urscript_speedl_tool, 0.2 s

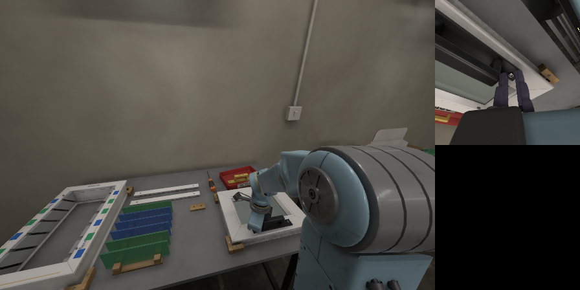R 148 494 384, 0 100 1, -44 1 -90, 12. Camera 558, 0 40 92, 100 0 0

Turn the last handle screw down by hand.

speedl(in_tool([-0.009, 0.000, 0.000, 0.00, -0.02, -1.91]), a=5)
rq_move(212)
